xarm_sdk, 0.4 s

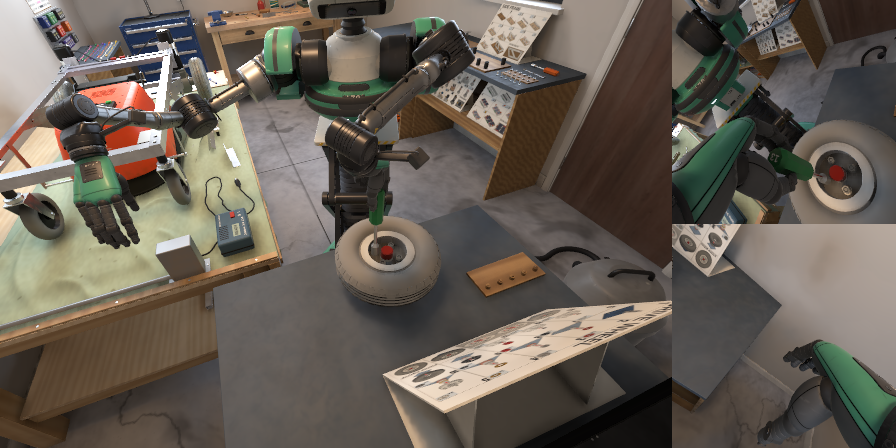R 584 -436 281, 0 0 -100, 89 46 0, 95, tips 15 -8 124, 21 102 126, 4 102 125, -12 103 122, -27 100 104. L 489 61 256, 1 -1 -100, 96 -27 1, 23, tips 14 -29 124, 24 -68 125, 6 -65 125, -10 -43 56, -22 -41 51. Base. Camera 1016 49 690, -72 -11 -69, -8 99 -7
right.set_servo_cartesian([584.0, -435.6, 281.0, 179.9, -0.1, 117.5])
right.set_gripper_position(843)
right.move_thumb(15.1, -8.4, 123.9)
right.move_index(20.8, 101.8, 125.5)
right.move_middle(4.1, 101.8, 125.2)
right.move_ring(-12.3, 102.7, 121.6)
right.move_little(-27.4, 100.5, 104.4)
left.set_servo_cartesian([488.6, 61.1, 256.5, 179.6, 0.3, 74.5])
left.set_gripper_position(203)
left.move_thumb(14.1, -28.9, 123.8)
left.move_index(23.8, -68.2, 125.1)
left.move_middle(5.6, -65.3, 124.9)
left.move_ring(-10.1, -43.1, 55.7)
left.move_little(-22.1, -41.5, 50.5)
base.move(0.0, 0.0, 0.0)

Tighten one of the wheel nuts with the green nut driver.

right.set_servo_cartesian([583.7, -435.9, 281.1, 179.8, -0.1, 117.5])
right.set_gripper_position(844)
right.move_thumb(14.8, -9.4, 124.2)
right.move_index(20.9, 102.4, 124.9)
right.move_middle(4.1, 101.6, 125.2)
right.move_little(-27.8, 101.9, 103.6)
left.set_servo_cartesian([489.0, 60.4, 257.1, 179.6, 0.3, 75.0])
left.set_gripper_position(209)
left.move_thumb(14.1, -27.6, 123.9)
left.move_index(23.7, -69.2, 125.1)
left.move_middle(5.6, -66.4, 124.9)
left.move_ring(-10.2, -43.2, 55.6)
left.move_little(-21.8, -41.5, 50.4)
base.move(0.0, 0.1, 0.0)
